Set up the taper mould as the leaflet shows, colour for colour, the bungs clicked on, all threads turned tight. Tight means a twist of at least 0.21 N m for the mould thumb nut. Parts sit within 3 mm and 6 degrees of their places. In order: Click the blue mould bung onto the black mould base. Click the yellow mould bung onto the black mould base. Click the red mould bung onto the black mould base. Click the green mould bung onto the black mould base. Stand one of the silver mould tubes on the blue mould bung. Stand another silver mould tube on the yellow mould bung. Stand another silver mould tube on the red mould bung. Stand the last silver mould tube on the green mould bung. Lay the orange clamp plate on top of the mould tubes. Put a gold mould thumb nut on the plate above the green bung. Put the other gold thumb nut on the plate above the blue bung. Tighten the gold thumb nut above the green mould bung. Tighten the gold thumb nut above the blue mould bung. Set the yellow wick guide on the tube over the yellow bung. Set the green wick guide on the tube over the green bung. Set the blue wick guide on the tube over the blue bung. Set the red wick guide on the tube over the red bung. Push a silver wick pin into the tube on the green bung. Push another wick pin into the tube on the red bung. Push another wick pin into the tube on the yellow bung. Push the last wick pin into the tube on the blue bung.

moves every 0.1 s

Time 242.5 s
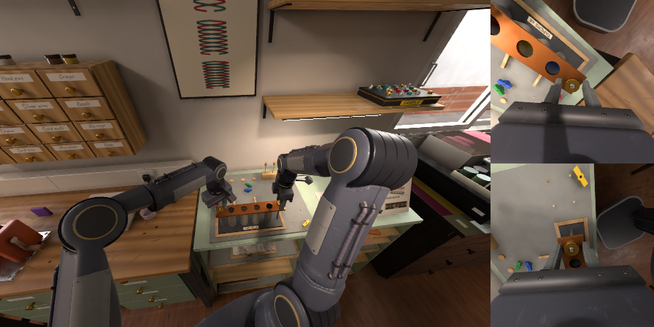C539 R539650361499600500504500400040e550541302 L473649354499600500424499435040e427574292

hold
hold
R500489499 L499489499500499500500
R502480498 L499479498500497500500
R510481496500497500500 L495475494500491500500
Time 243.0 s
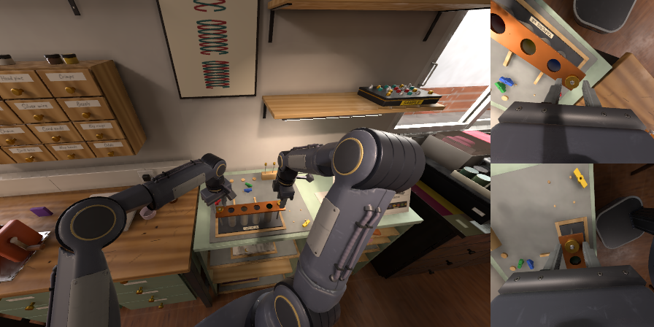C539 R539646361499600500504500400040e551540299 L473645354499600500425499434040e428572291

R521489494500493499492 L490476490500482500500e491488489
R535501492500487499500 L483481485500474500500e486485485
R545512489500481500500 L479487482500470499520
R548523488501477500500 L478491481500468499500
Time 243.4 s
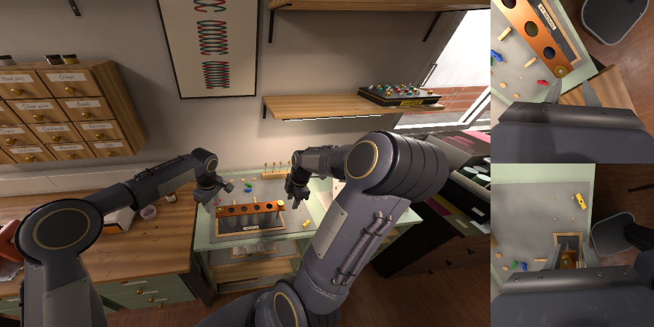C539 R553646358499600499523500403040e554540296 L467637348500600500453500412040e422565285

R544530489501476499500 L479494481500468500500
R535533492500478499500 L480496482500468500500
R525534494500482499500 L480498482500468500500
R516533496501486499500 L479499481500468500500
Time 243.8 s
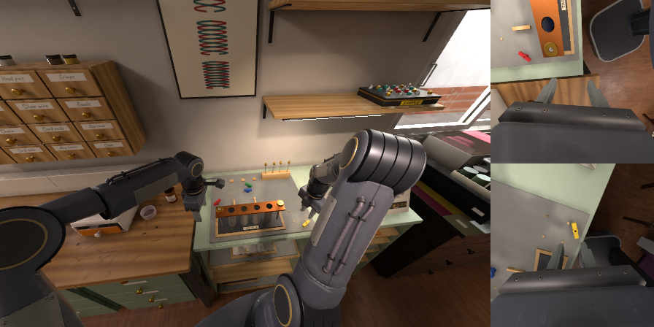C539 R569661355500600500552500415032e555544304 L458635341500600501500501400060e418558275

R509529497501490500500 L479499481500469500500
R504522498500494500500 L479500481500470500500
R501514498 L481501482499474500500
R500506499 L482501484500479500500
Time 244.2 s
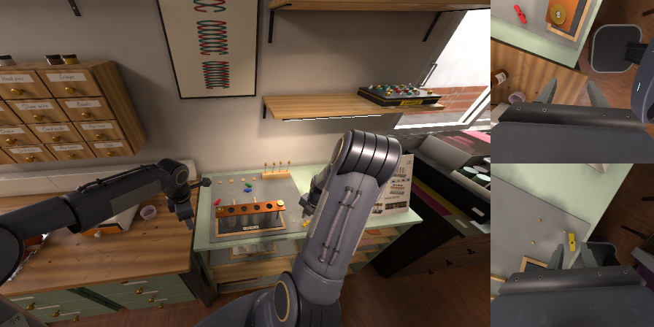C539 R572671354500600500561500420032e556548312 L449636333500600500544500410060e415552267

R500501499 L485500486500484500500
L488500489500489500500
R499499499 L492501492500494500500
L495500495500497500500
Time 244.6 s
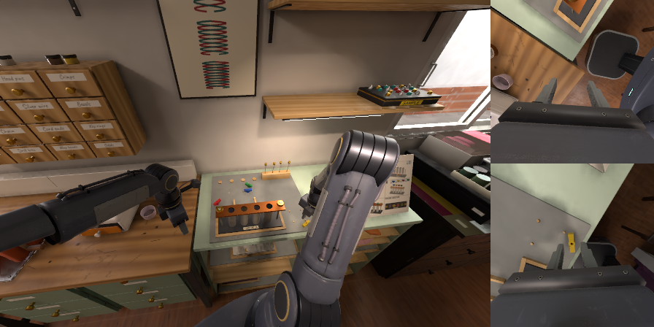C539 R572672355500600500560500420032e557548313 L443636329500600501559501420060e413550261

hold
hold
hold
R499506499500499500500
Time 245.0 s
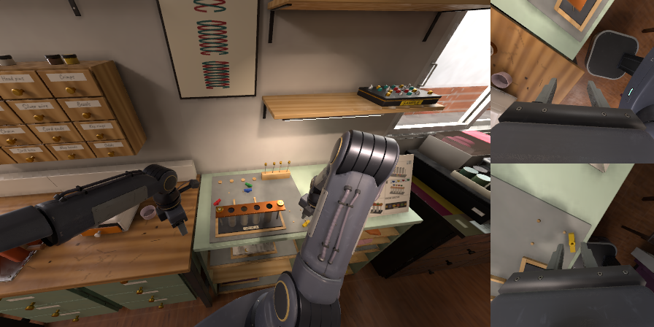C539 R572672355500600500561500420032e556548313 L443636329500600500560500420060e413550261

R498513499500498500500
R499514499
R500510499501500500477
R500505499
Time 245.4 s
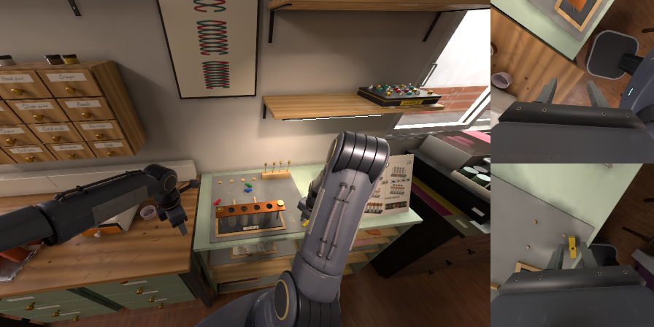C539 R572678355500600500562500421031e557551317 L443636329500600500560500420060e413550261

hold
R499500499
hold
hold
R500499499500500500495
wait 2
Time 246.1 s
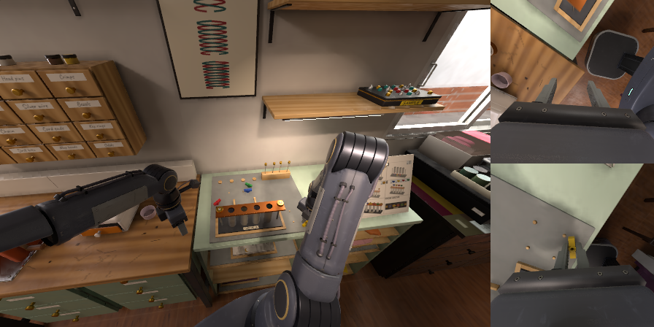C539 R572678355500600500562500421014e557552317 L443636329500600500560500420060e413550261

R499486499
R497471499500502500500
R488457498500504500500
R478449499500507500500
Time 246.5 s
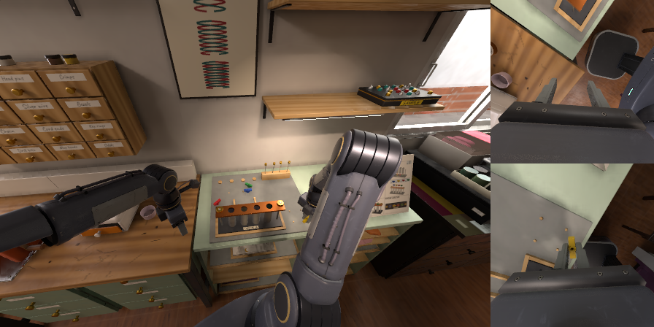C539 R569667355500600501559500419014e555546309 L443636329500600500560500420060e413550261

R467447499500509500500
R458452499500510500500
R450459500500512500500
R444464501500513500500
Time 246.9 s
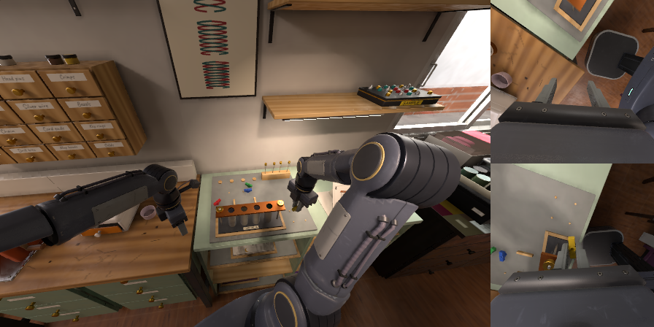C539 R552646355500600501546501411014e555539293 L443636329500600500560500420060e413550261

R442470501500513500500
R440475500500513501500
R438482500500512501500
R436488500500512500500
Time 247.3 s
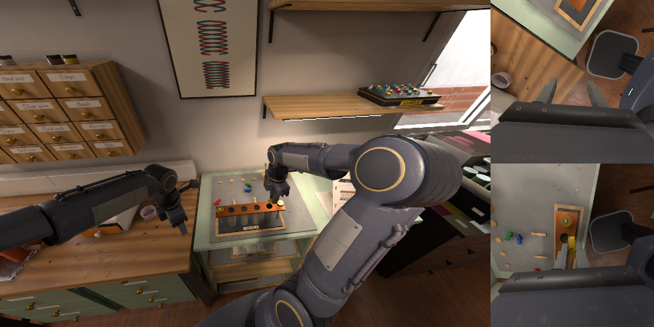C539 R526635356501600501529501404014e553539293 L443636329500600500560500420060e413550261

R439498500500511500500
R444507500500509501500
R458517500500507501500
R475523500500505501500
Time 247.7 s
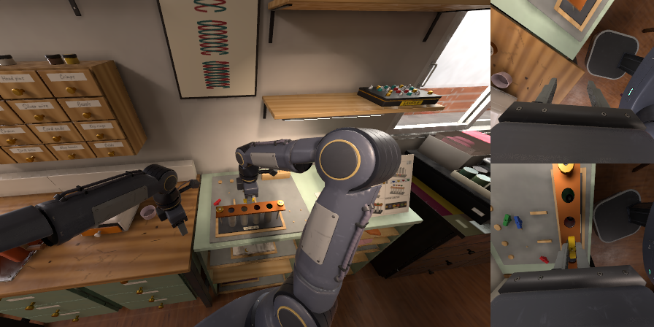C539 R503638356501600500515500401014e542540302 L443636329500600500560500420060e414550261

R487522499
R497516499
R501508499
R501502499
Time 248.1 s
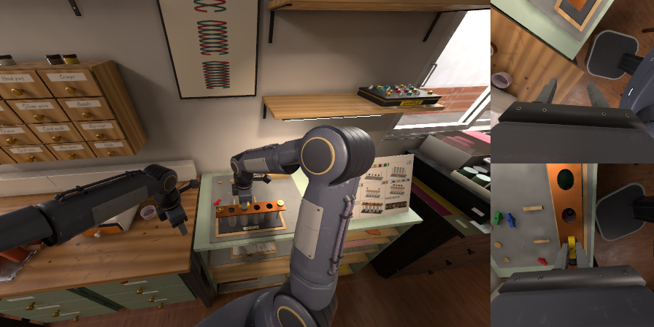C539 R499646357500600500513500401014e538541306 L443636328500600500560500420060e413550261

hold
hold
hold
R500505499
R500510500
